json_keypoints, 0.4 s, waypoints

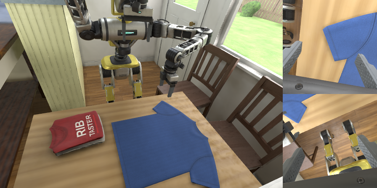R 361 -30 1173, 0 0 -100, -19 -98 0, 95. L 408 149 893, 0 0 -100, 100 0 0, 95. Base. Camera 972 -242 1395, -71 31 -64, 33 94 9
{"right": {"points": [360.9, -29.9, 1292.6, 371.9, 26.6, 1172.6, 349.6, -86.2, 1172.5]}, "left": {"points": [408.2, 149.2, 1013.3, 465.5, 149.1, 893.2, 350.6, 149.4, 893.3]}, "base": [0.0, 0.0, 0.000]}

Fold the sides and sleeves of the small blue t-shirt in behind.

{"right": {"points": [385.1, -53.4, 1234.1, 407.6, -4.7, 1114.1, 362.1, -102.0, 1114.1]}, "left": {"points": [408.1, 149.7, 1002.2, 461.7, 149.6, 882.1, 354.2, 149.7, 882.3]}, "base": [-0.3, 0.0, -0.001]}
